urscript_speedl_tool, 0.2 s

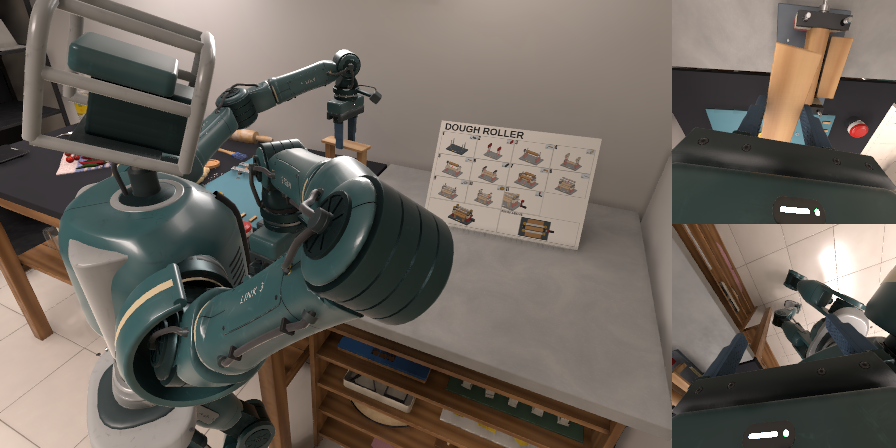R -71 440 524, 0 100 -1, -54 -1 -84, 110. L 27 439 1156, 0 100 0, -60 0 -80, 47. Base. Camera 1573, 0 52 85, 100 0 0

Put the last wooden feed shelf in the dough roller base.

speedl(in_tool([0.000, 0.000, 0.000, 0.00, 0.00, 0.00]), a=5) # right
rq_move(0) # right
speedl(in_tool([0.080, 0.006, 0.010, -0.01, -0.01, -0.52]), a=5) # left
rq_move(169) # left
set_base([0.000, 0.000, 0.00])
